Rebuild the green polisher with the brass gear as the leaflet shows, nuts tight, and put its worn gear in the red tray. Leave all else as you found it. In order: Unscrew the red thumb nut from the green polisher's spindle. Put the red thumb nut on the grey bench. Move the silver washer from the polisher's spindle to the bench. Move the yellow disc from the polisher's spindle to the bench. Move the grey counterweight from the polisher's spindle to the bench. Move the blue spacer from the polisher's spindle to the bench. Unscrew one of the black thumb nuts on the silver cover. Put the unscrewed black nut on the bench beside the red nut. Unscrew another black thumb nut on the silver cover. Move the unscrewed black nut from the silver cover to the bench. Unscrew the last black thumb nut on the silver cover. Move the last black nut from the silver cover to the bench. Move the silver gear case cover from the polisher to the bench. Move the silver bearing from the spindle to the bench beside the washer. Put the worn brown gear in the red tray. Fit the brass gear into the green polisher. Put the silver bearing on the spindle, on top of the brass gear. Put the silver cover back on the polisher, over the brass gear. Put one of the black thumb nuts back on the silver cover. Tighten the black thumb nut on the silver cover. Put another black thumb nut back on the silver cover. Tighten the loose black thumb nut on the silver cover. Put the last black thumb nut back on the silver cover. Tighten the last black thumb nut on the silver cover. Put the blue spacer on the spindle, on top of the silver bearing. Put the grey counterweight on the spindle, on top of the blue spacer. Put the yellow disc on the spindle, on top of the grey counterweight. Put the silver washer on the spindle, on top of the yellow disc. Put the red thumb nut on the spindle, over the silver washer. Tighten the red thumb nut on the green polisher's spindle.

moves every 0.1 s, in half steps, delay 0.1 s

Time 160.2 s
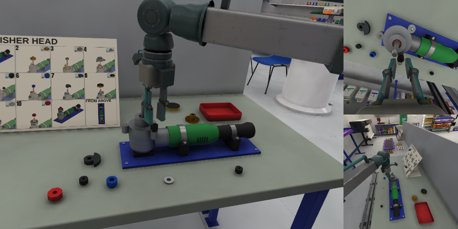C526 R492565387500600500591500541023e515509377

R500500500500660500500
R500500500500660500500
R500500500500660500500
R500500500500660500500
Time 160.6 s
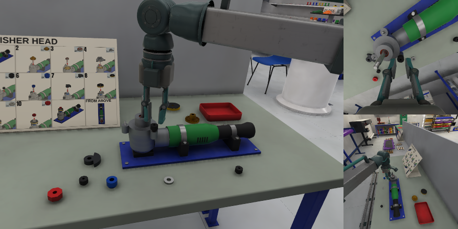C526 R492565387500600500594500467023e515509377

R500500500499658501500
R500502500499652501500
R500516500500618500500
R500530500500578500500
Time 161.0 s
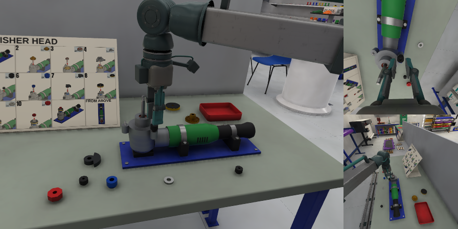C526 R492565387500600500536500407023e515509377

R500534500500544500500
R500526500500524500492
hold
R500506500500506500500
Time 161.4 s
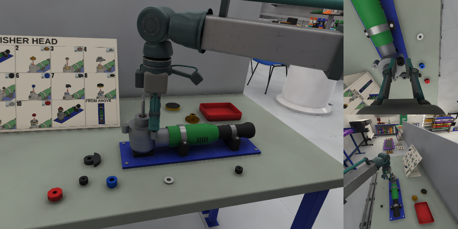C526 R492569387500600500500500400022e515513377

R500504500
hold
R500504500500500500496
hold
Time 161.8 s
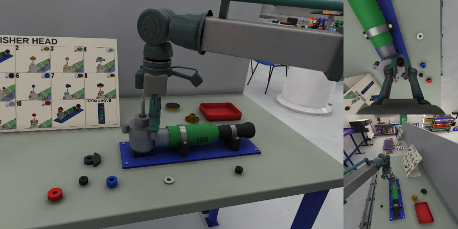C526 R492570387500600500498500400018e515513377

hold
R500504500500452500500
R500504500500406500500
R500504500500366500500
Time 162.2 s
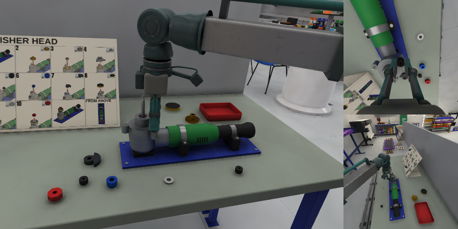C526 R492570387500600500516500401018e515513377

R500504500500352500500
R500504500500346500500
R500504500500344500500
R500504500501344499500
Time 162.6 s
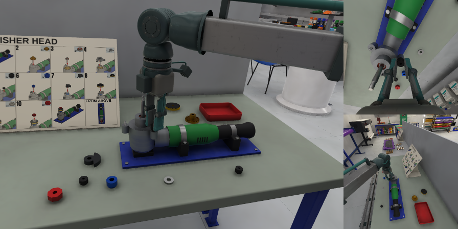C526 R492570387499600500583500444018e515513377

R500504500501344499500
R500504500501344499500
R500504500500344500500
R500504500500344500500
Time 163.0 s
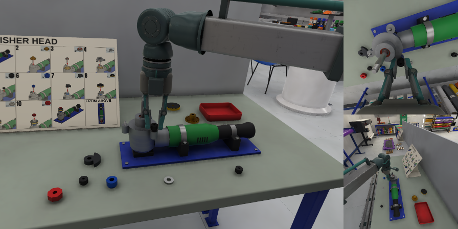C526 R492570387500600500599500514018e515513377

R501504499500344500500
R501504499500344500500
R501504499501344499500
R501504499501344499500
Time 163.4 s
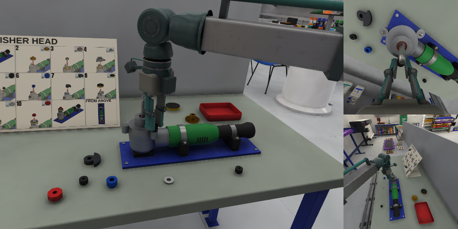C526 R492570387499600500556500583018e515513377

R501504499501344499500
R500504500500344500500
R500504500500344500500
R500504500500344500500
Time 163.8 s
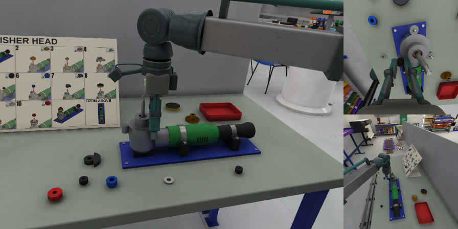C526 R492570387499600500475500597018e515513377

R500504500501344499500
R500504500501344499500
R500504500501344499500
R501504501500344500500
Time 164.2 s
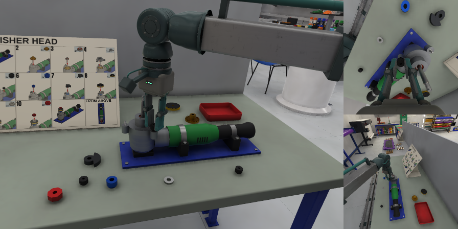C526 R492570387500600500407500536018e515513377

R501504501500344500500
R500504500500344500500
R500504500500350500500
R500504500500386500500
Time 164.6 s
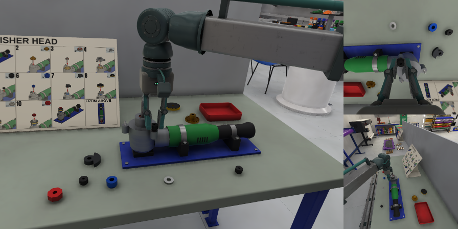C526 R492570387500600500407500464018e515513377

R500504500500428500510
R500504500500464500505
hold
hold
